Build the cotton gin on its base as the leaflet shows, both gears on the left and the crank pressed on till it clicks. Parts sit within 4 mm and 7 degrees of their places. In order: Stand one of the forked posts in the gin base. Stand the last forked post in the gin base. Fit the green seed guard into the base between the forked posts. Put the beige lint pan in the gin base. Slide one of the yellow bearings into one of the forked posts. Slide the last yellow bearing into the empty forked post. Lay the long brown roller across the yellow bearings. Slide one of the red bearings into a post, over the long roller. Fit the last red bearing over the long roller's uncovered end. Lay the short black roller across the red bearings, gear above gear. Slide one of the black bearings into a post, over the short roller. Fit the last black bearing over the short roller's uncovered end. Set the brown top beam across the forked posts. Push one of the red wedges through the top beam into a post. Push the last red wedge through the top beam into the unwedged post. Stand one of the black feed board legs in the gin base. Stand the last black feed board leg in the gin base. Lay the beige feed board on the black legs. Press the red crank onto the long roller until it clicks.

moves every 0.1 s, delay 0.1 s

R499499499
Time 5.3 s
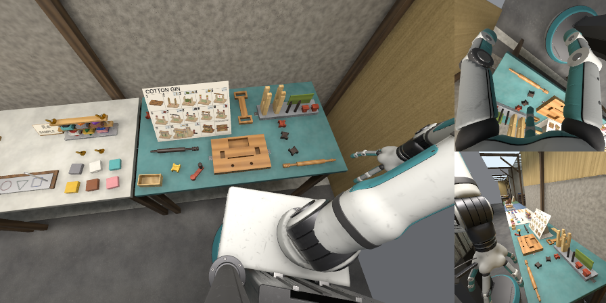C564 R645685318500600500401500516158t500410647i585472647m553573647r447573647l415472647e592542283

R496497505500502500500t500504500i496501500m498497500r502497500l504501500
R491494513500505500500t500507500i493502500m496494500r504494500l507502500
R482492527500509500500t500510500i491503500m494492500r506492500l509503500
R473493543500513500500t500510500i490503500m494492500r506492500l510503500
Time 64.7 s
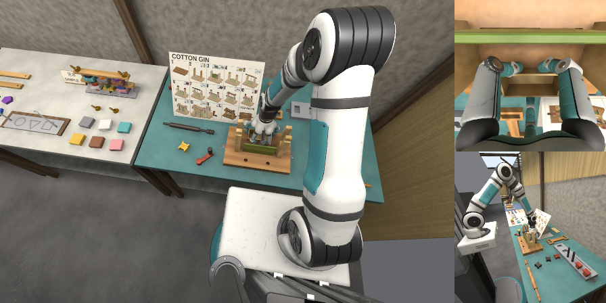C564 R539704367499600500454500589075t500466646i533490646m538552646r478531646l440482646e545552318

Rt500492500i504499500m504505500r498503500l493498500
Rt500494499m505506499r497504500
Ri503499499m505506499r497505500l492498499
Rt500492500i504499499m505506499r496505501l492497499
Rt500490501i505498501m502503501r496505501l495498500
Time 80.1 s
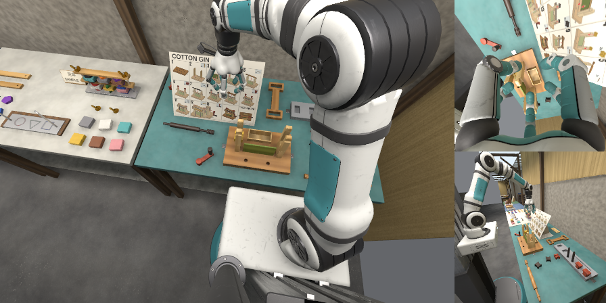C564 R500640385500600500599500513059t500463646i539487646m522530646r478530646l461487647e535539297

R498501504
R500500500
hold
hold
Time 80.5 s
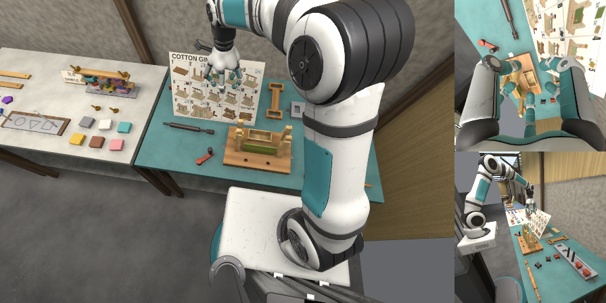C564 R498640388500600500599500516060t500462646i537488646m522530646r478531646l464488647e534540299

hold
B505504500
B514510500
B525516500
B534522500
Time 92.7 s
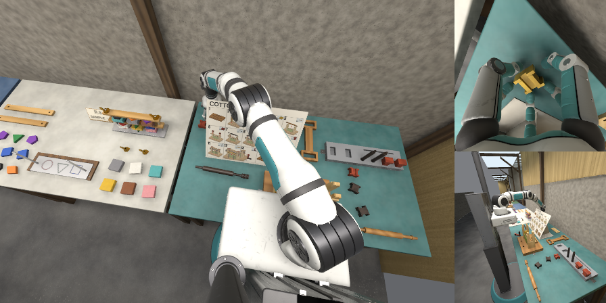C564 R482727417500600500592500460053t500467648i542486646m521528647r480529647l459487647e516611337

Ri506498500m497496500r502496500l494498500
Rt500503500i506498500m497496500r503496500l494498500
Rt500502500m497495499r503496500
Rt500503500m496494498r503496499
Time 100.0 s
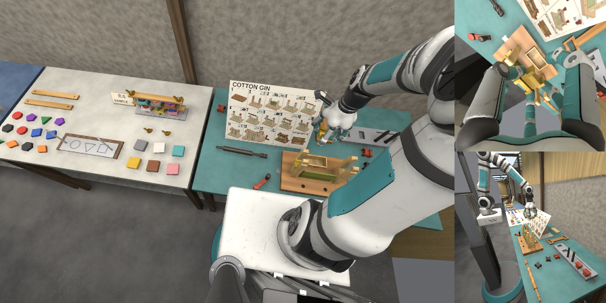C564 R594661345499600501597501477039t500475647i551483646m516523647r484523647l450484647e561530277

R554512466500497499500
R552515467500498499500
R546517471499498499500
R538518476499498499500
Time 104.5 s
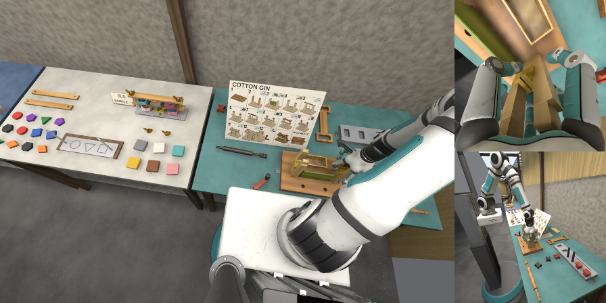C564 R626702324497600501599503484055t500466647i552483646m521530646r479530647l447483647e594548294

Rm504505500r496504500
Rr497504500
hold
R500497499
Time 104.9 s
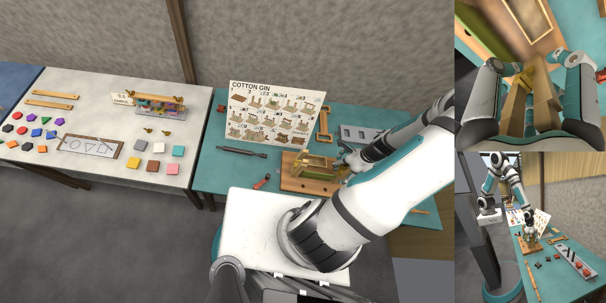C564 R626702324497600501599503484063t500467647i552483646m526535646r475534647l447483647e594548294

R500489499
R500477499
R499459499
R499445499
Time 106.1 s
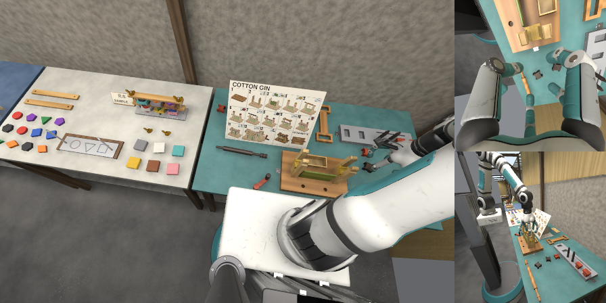C564 R644671314497600501596502529065t500467647i552483646m526536646r474536647l447483647e584536276

R548529471501466499500
R546532471500466498500
R544535472500467498500
R543537474500469498500
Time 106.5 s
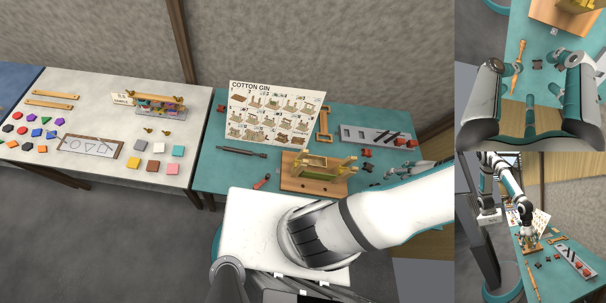C564 R666683301497600501568501573065t500467647i552483646m526536646r474536647l447483647e602546276

R540541476500471498500
R535543479500474498500
R526541484500480498500
R518537489500486499500
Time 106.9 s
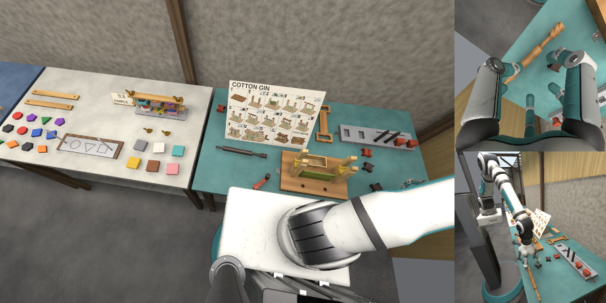C564 R683701290498600501530500595065t500467647i552483646m526536646r474536647l447483647e619562273

R509527493499493499500
R503517497499497499500
R499508500500499499500
R499502500
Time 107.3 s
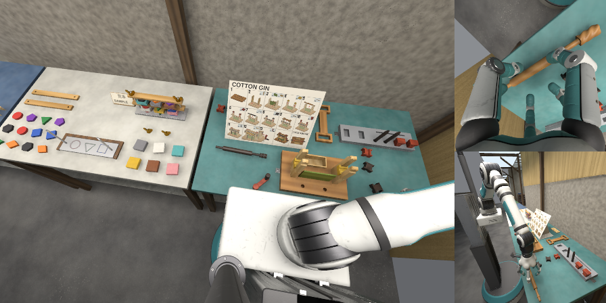C564 R689713287499600500516501599065t500467647i552483646m526536646r474536647l447483647e626572273

hold
hold
Rt500505501
hold
Rt500505501
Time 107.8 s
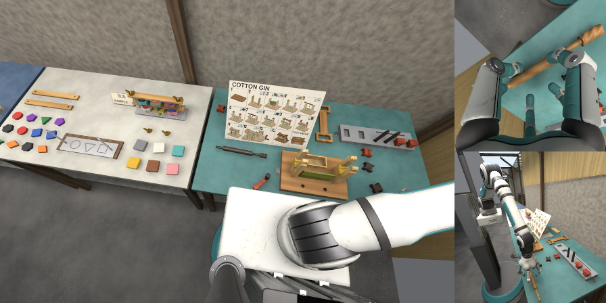C564 R689714287499600500516500599065t500468647i552483646m526536646r474536647l447483647e626573273

Rt500507500
Rt500508499
hold
hold
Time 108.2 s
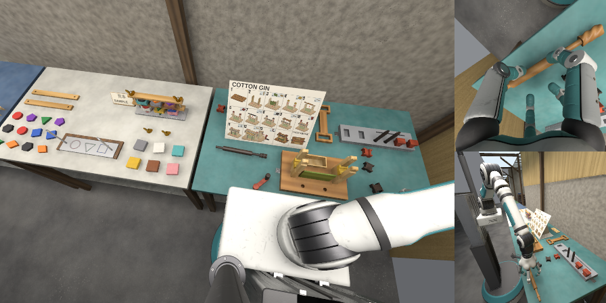C564 R689714287499600500516500599059t500477647i552483646m526536646r474536647l447483647e626573273

hold
hold
R500509500
R500519500500499499500
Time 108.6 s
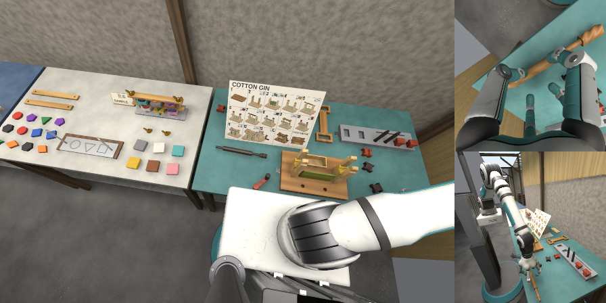C564 R689714287499600500516500599057t500480647i552483646m526536646r474536647l447483647e626573273

R499525500
R499526500
R499520500
R499512500
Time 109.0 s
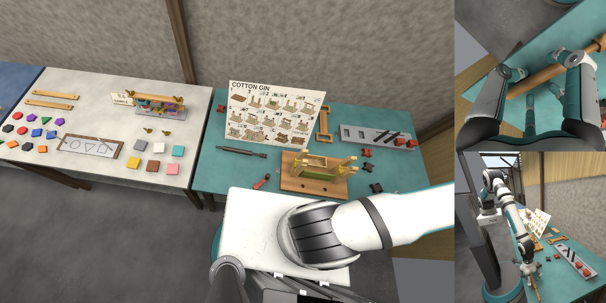C564 R689726287500600500515500599057t500480647i552483646m526536646r474536647l447483647e629580274

R499505499
hold
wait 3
Rt500508500i491502500m496495501r504494500l509503500
Ri494502501m497496501r503495501l507502501
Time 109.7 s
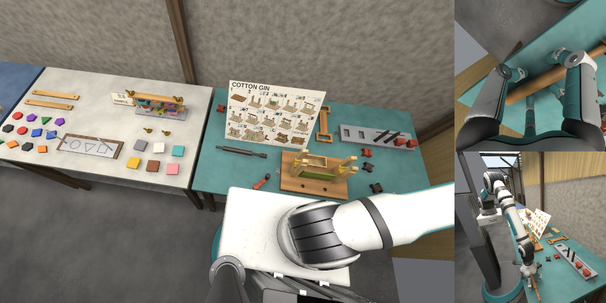C564 R689728287500600500515500599057t500480647i552483646m526536646r474536647l447483647e631583274

Rt500508500i494502501m497496501r503495501l507502501
Rt500509499i494502501m496495501r504495501l507502501
R499499500i493502501m496494500r505494500l507503500
Ri492502500m495494499r505493499l508503500
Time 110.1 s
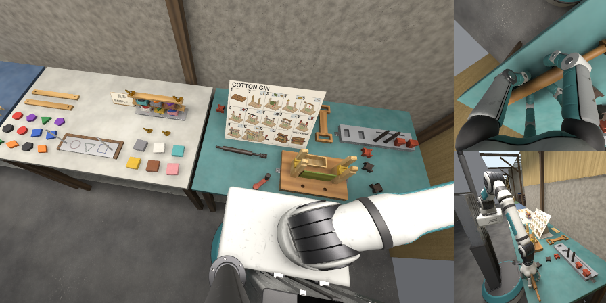C564 R689728287500600500515500599042t500489647i545486647m523531648r477531648l455485648e631583274

Rt500503499i492502500m495493499r506492499l508503500
Rt500505496i492503499m495492498r506492497l508503499
Rt500507495i492503499m495492498r506491497l508503499
Rt500509494i493502499m495491497r506490496l506502499
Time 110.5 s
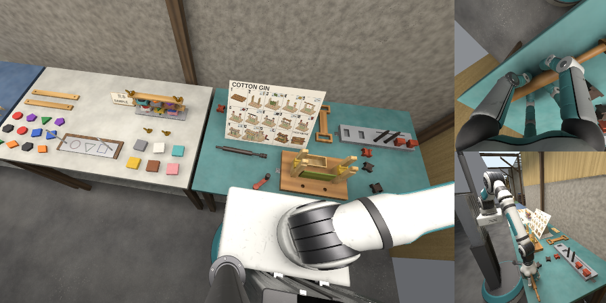C564 R689728287500600500515500599033t500491647i536488648m519527648r482526648l465489648e631583274

Rt500511493m495490496r505489495l505502499
Rt500512493i495502499m495489495l506502499
Rt500513494i495503500r504488496l506503499
Ri495503499r503488495l506503499
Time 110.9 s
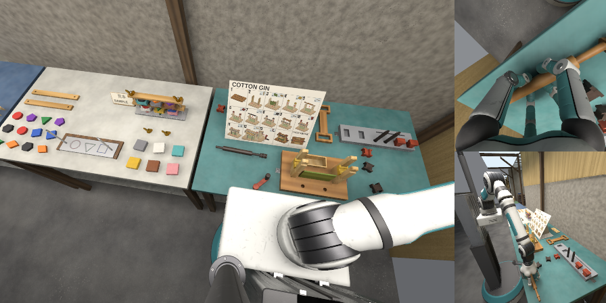C564 R689728287500600500515500599031t500492646i530490647m518526647r483526647l471490647e631583274

Ri496504499m496489496l504503499
Rt500514493i498504499r502487496l501503499
Rt500514492i501503499m497488496l498503499
Rt500515491i503503499m498487496r501486496l496503499
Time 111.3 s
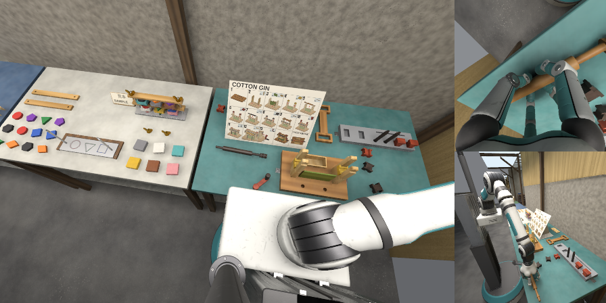C564 R689728287500600500515500599031t500492647i527491647m518526647r482526647l474491647e631583274

hold
hold
hold
hold
R499490500
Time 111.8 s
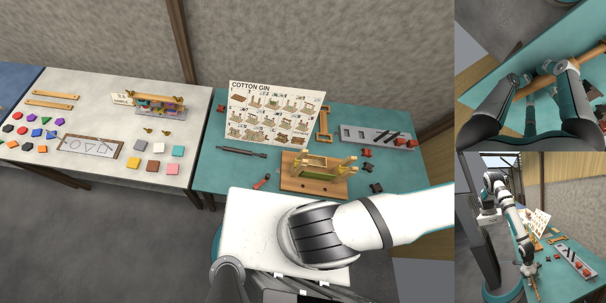C564 R689728287500600500515500599032t500493647i529492646m518527648r482526648l471491646e631583274

R499481500
R499473500
R499469499
R499474499
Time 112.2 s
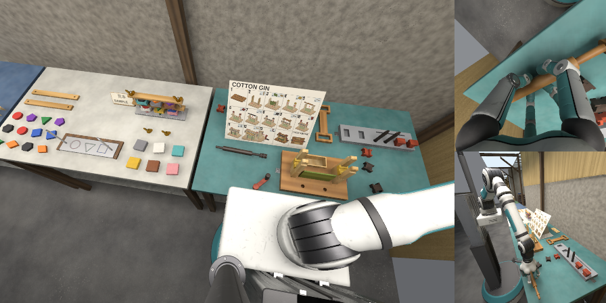C564 R689721287500600500515500599032t500493647i529492646m518527648r482526648l471491646e628577274

R499484499
R500492500
hold
hold
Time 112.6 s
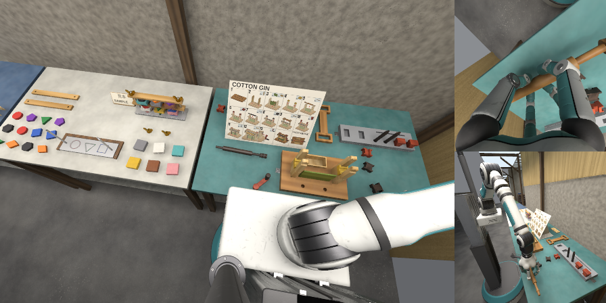C564 R689713287500600500515500599032t500493647i529492646m518527648r482526648l471491646e626572273

R497488500
R493475500
R481462501
R469453502
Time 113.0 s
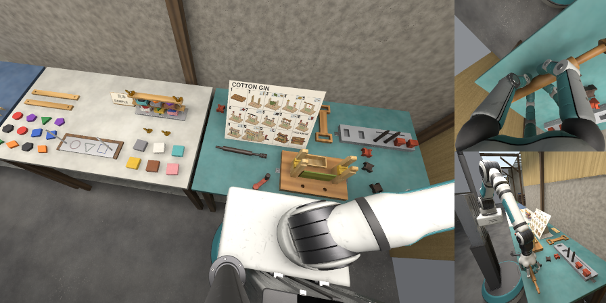C564 R688708287500600500515500599032t500493647i529492646m518527648r482526648l471491646e623568273

R459452503
R452457505
R447463509
R445468512
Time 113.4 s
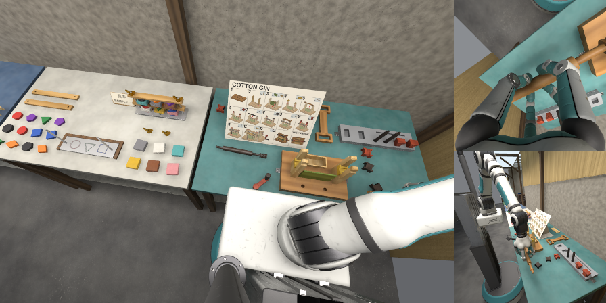C564 R671689289501600500515500599032t500493647i529492646m518527648r482526648l471491646e607549271

R444471515
R443474519
R443478523
R444481526
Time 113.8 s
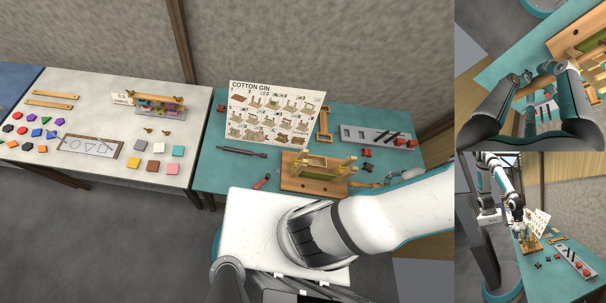C564 R647676295501600500515500599032t500493647i529492646m518527648r482526648l471491646e585535271

R445484530500500502500
R446488534
R448493537
R451499539
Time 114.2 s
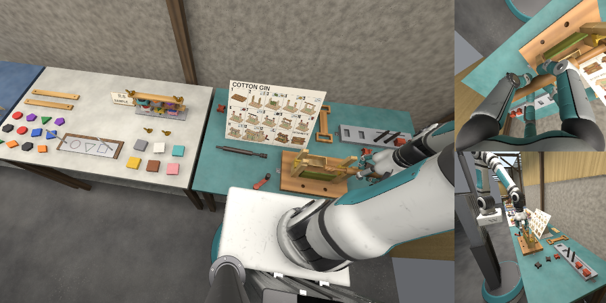C564 R623669308500600499515501599032t500493647i529492646m518527648r482526648l471491646e569530269

R459509536
R469517530
R483517518
R493513508
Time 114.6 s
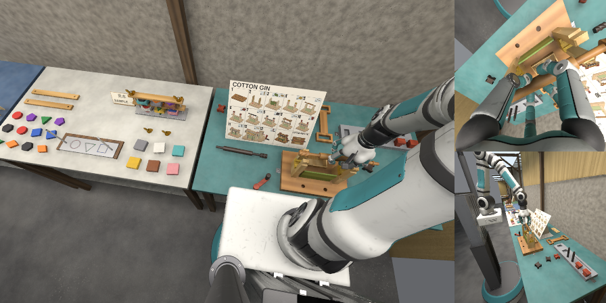C564 R605672324500600499515501599032t500493647i529492646m518527648r482526648l471491646e565530274

R498508502
R500503500
R500501500
hold
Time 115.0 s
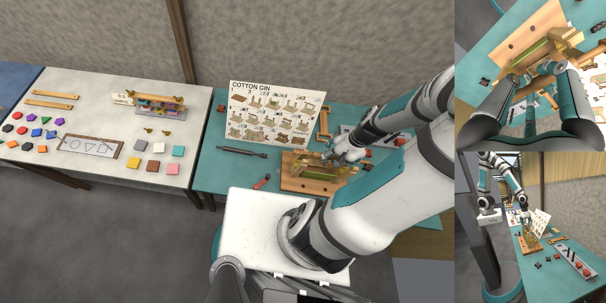C564 R603676326499600499515501599032t500493647i529492646m518527648r482526648l471491646e567531278

hold
hold
R501504499501499500500
R501509499
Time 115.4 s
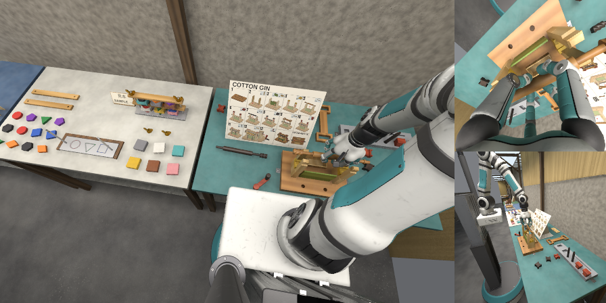C564 R603676326499600500515500599032t500493647i529492646m518527648r482526648l471491646e567531278

R501510499
R500511500
R500517500
R500522499
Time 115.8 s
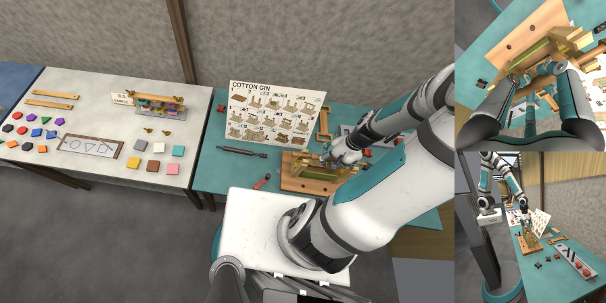C564 R603682326499600500515500599032t500493647i529492646m518527648r482526648l471491646e570533282

R500525499
R500525499
R499522499
R499518499
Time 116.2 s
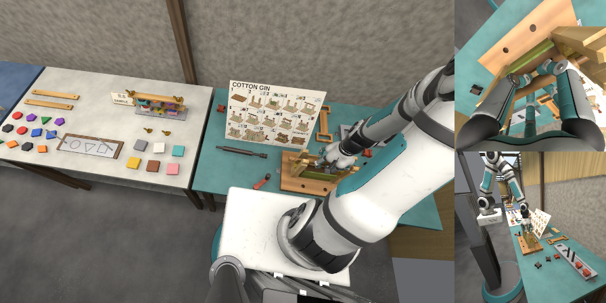C564 R603693326499600500515500599032t500493647i529492646m518527648r482526648l471491646e576538290

R500512499
R501507499
R501504499
R501503499
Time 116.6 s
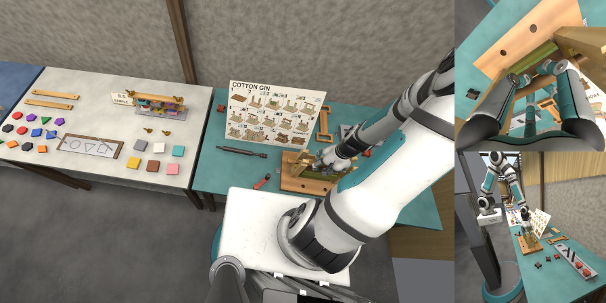C564 R603699326499600500515500599032t500493647i529492646m518527648r482526648l471491646e580541295

R501504499
R500505499
R499503499
hold
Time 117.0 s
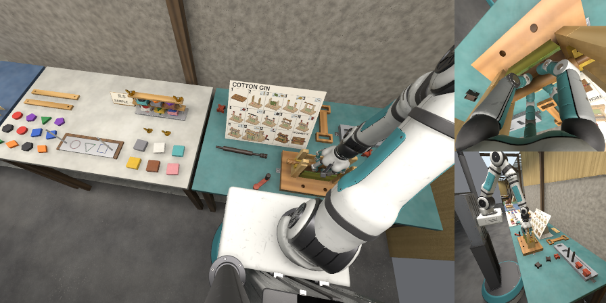C564 R603701326499600500515500599032t500493647i529492646m518527648r481526648l471491646e581543296

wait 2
Rt500496500i505498500m500496499r500495499l496499500
Rt500493500i506498499m504505499r496505499l494498499
Rt500493500m503504499r497504499l495499499
Rt500493500i505500499m503504499r497504499l495500499
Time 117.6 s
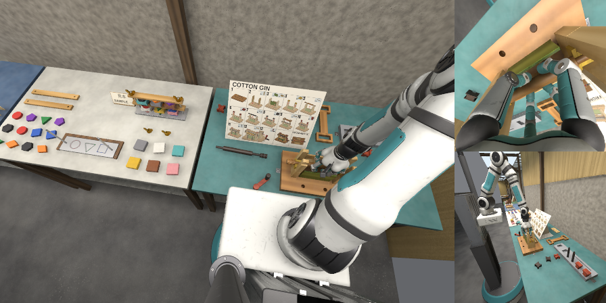C564 R603701326499600500515500599035t500489647i532490646m518527647r481527648l469489645e581543297

Rt500493499i508499500m505507500r495507500l492499500
Rt500493499i509497501m504506501r496506501l491497501
Rt500492499i509496501m503504501r497504501l490497501
Rt500490500i509496501m502502500r498502500l490496501
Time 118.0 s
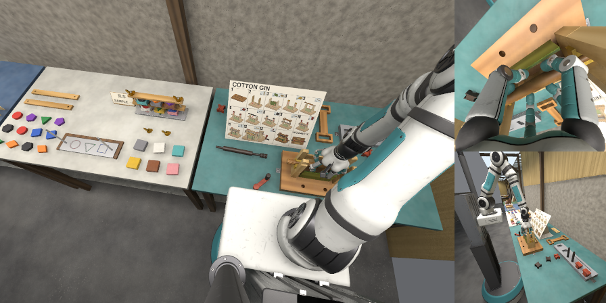C564 R603701326499600500515500599052t500481646i540489645m523534647r476534647l461488645e582543297

Rt500489501l491497501
hold
Rm501500500r499501500
hold
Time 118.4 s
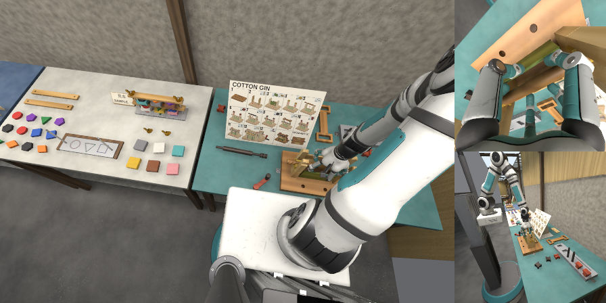C564 R603701326499600500515500599063t500469647i548485646m525536647r474535647l451484646e582543297

R500498499
R500489499
R500477499i500499500
R500460499
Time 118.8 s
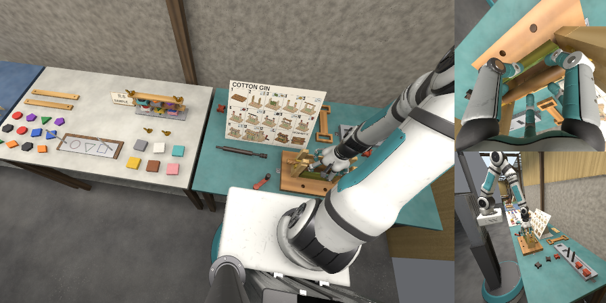C564 R603699326499600500515500599064t500468647i548485646m526536647r474536647l450484646e580542295

R502446499
R511443503r500500499
R522449509501501500500
R538464516501502500500
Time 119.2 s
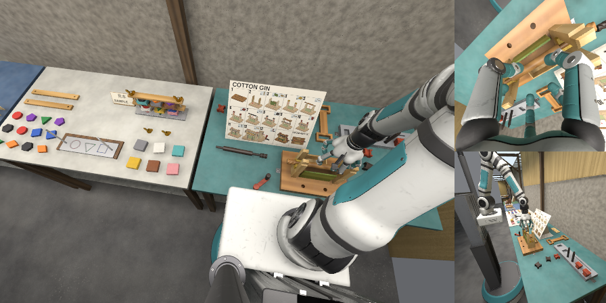C564 R605678327500600501515499599064t500468647i548484646m526536647r474536647l450484646e570532280

R551479521501503500500
R557494524501503500500
R558505524501503500500
R556513523501502499500
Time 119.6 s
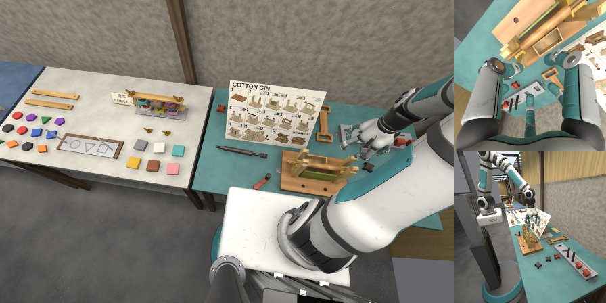C564 R625667336500600503518497598064t500468647i548484646m526536647r474536646l450484646e575534281

R555518523502502498500
R553523522502503499500
R551527520502503499500
R548532519
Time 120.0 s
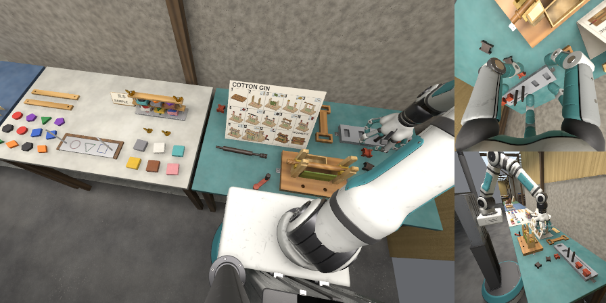C564 R650675346500600504522496597064t500468647i548484646m526536647r474536646l450484646e592546292

R545537519501502498500
R540543517502502498500
R534547514502502499500
R523546509
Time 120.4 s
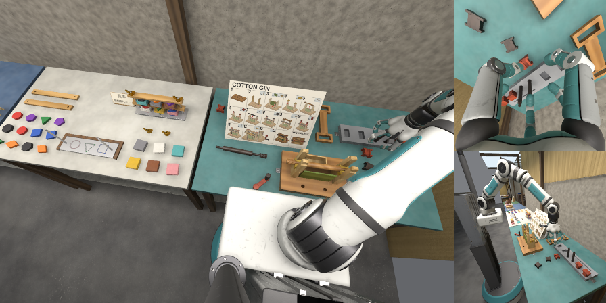C564 R670692354501600506525494597064t500468647i548484646m526536647r474536646l450484646e607565301

R512542505
R504530503
R500517501
R499507500
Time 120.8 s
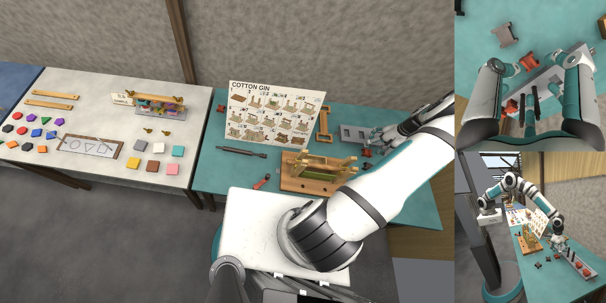C564 R677710357501600506526494596064t500468647i548484646m526536647r474536646l450484646e615581306

R499502499
hold
hold
hold
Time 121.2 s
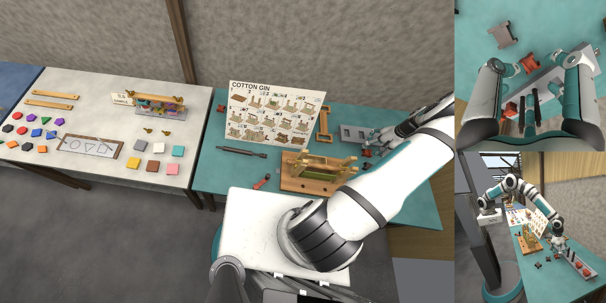C564 R677712357501600507526493596064t500468647i548484646m526536647r474536646l450484646e615583306

hold
hold
R498498500
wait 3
Ri493502501m496494500r504494501l508502501
hold
Ri493503500r504495500l508502500
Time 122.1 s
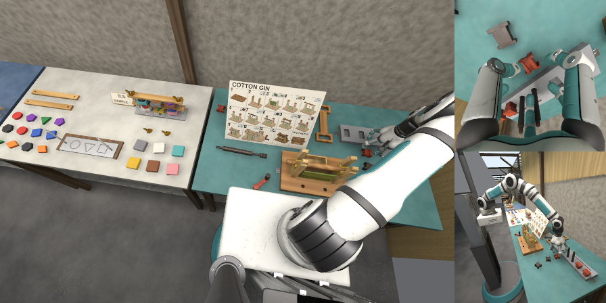C564 R677712358501600507526493596063t500468647i547485646m525535647r474535646l451484647e615582306

Ri493503500l509503500
hold
Ri496501500
hold
